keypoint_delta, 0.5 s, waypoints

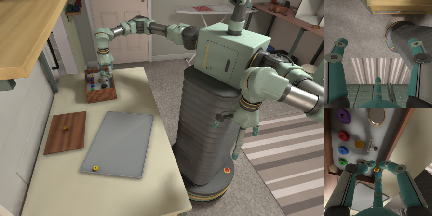R -319 645 1035, 0 100 0, 99 0 11, 11, tips 0 -15 146, 9 5 146, -13 9 146. L 277 524 444, 0 100 0, -69 0 72, 142, tips 0 82 147, 71 -41 147, -71 -41 147. Base. Camera 764, 2 66 75, 100 -3 0

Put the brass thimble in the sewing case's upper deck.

R475523527510500505488501499t500507497i493497496m510493494 B500500500
